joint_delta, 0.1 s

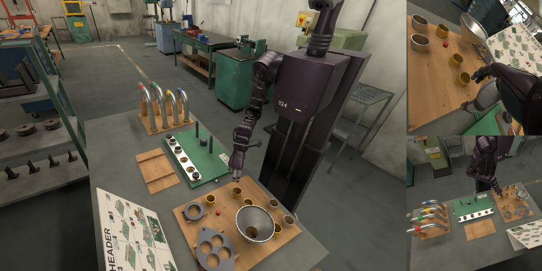R joints -25 17 -20 133 7 -67 -2, 282 -72 82, 1 -1 -100, 87 49 0, 55, tips 13 6 105, 20 73 106, 5 73 105, -9 34 55, -18 33 50. Torso joints 762. Base. Camera 785 266 741, -53 -60 -60, -76 65 1

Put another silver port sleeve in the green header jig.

R539479407473494489451501t500500500i500500500m500500500r500500500l500500500 B500500500
